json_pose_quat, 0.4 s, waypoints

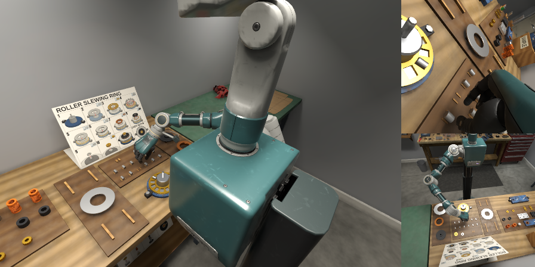R 562 -143 56, 25 2 -97, -9 100 -1, 10, tips 15 29 125, 15 64 126, 7 44 74, -10 40 66, -22 39 59. Base. Camera -78 294 757, 49 -66 -57, -75 -65 11
{"arm": {"position": [0.562, -0.143, 0.056], "rotation": [0.125, -0.045, 0.991, 0.002], "gripper": 0.010, "thumb": [0.015, 0.029, 0.125], "index": [0.015, 0.064, 0.126], "middle": [0.007, 0.044, 0.074], "ring": [-0.010, 0.040, 0.066], "little": [-0.022, 0.039, 0.059]}, "base": [0.000, 0.000, 0.000]}

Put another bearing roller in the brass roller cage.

{"arm": {"position": [0.612, -0.155, 0.043], "rotation": [0.242, -0.012, 0.970, 0.006], "thumb": [0.015, 0.028, 0.125], "index": [0.015, 0.064, 0.125]}}
